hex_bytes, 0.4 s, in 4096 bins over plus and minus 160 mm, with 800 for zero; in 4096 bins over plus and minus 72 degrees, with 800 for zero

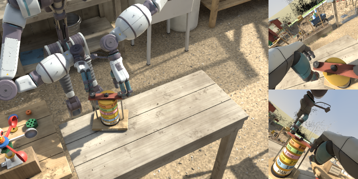R -303 1106 1120, 18 70 -70, 17 -72 -67, 11, tips 22 42 154, 33 73 155, 9 74 154. L -121 1061 1054, 0 100 -1, -56 1 83, 62, tips 21 -17 153, 34 -99 155, 9 -99 155. Base. Camera 2088, -4 71 70, 100 5 0

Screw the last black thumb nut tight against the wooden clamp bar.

91285C8477EA8057F6E848008008008008008008008008007FC7FD7D88008008007A4800800800800800800800800800800800800
